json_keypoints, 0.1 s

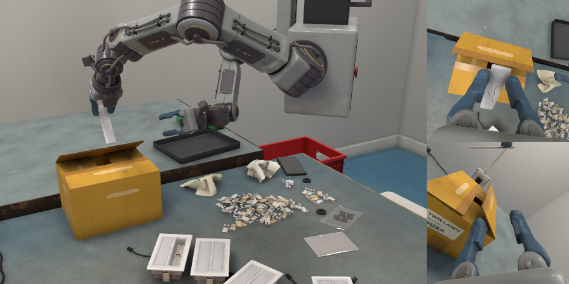R 437 46 231, 71 70 0, 35 -35 87, 34. L 532 230 327, 41 -42 -81, -71 -70 0, 23. Base. Camera -73 1242 672, 27 -89 -36, -96 -29 -1
{"right": {"points": [351.3, -38.3, 231.2, 427.5, 55.3, 207.5, 446.3, 36.3, 254.4]}, "left": {"points": [482.2, 279.9, 423.8, 516.7, 214.7, 326.8, 547.2, 244.7, 326.9]}, "base": [0.0, 0.0, 0.000]}

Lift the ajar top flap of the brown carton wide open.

{"right": {"points": [353.4, -35.8, 228.6, 429.6, 57.8, 204.9, 448.4, 38.7, 251.8]}, "left": {"points": [482.0, 280.0, 423.7, 517.5, 215.9, 326.6, 545.8, 243.7, 326.7]}, "base": [0.1, 0.0, 0.000]}
